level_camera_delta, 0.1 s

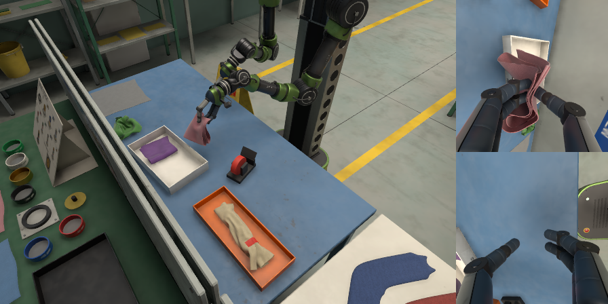R -47 840 1239, -23 96 -14, 82 27 50, 39, tips 0 -29 145, 12 28 146, -12 28 146. L -134 754 912, -55 69 -47, -53 -72 -44, 0, tips 0 9 144, 12 -9 146, -12 -8 145. Base. Camera 944, -2 72 69, 100 3 0

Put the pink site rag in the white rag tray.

R500500500500500500499t500500500i500500500m500500500 L470501471501499499501t500487494i500510495m500509496 B500500500
